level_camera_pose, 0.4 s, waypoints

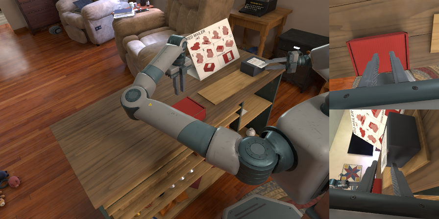R 575 777 1221, -98 12 16, 12 99 -2, 35. L 7 681 899, -1 100 2, 78 0 62, 27. Base. Camera 863, -7 66 74, 99 10 0
R644694555402512516512599498035 L502670475499600502578500562027 B500500500

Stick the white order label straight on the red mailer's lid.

R643694555402512516512599498000
